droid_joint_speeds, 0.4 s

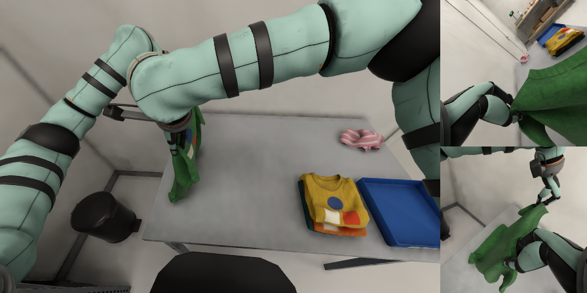R joints 121 22 -85 100 117 -88 135, 366 136 282, -27 14 -95, 96 -2 -27, 0, tips 14 33 105, 19 43 105, 3 40 105. L joints 69 45 -32 81 112 -89 -3, 593 135 281, 12 -7 -99, -38 92 -12, 0, tips 13 -33 105, 22 -40 105, 2 -38 106. Torso joints 268. Base. Camera 126 8 591, 64 6 -77, 8 -100 -1

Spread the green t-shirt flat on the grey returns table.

[-0.07, 0.09, -0.24, 0.21, -0.03, 0.03, 0.29, 1.00, 0.000, 0.000, 0.000, 0.000, 0.000, 0.000, 0.000, 0.000, 0.000, -0.18, -0.21, -0.05, 0.10, -0.40, 0.34, -0.03, 1.00, 0.000, 0.000, 0.000, 0.000, 0.000, 0.000, 0.000, 0.000, 0.000, 0.000, 0.000, 0.000, 0.000]
